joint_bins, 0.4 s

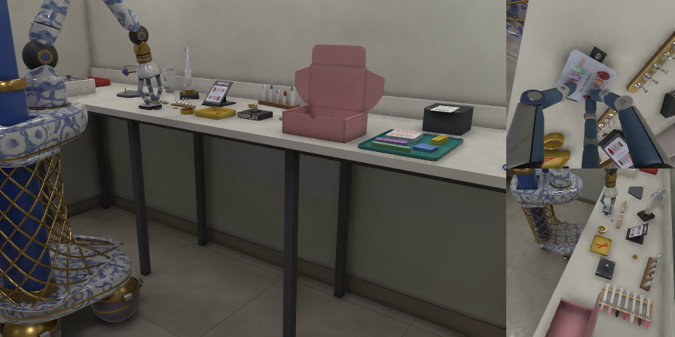R joints 36 20 -2 125 9 24 -21, 395 -244 842, 19 -8 -98, 89 -41 20, 18, tips 0 -34 147, 7 5 147, -7 5 147. Torso joints 469. Base. Camera -1387 -1100 1153, 92 23 -30, 24 -97 -1

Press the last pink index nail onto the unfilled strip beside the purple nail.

128 129 128 128 128 127 128 29 128 129 127 128 128 128 128 128 128 128 128 128 128
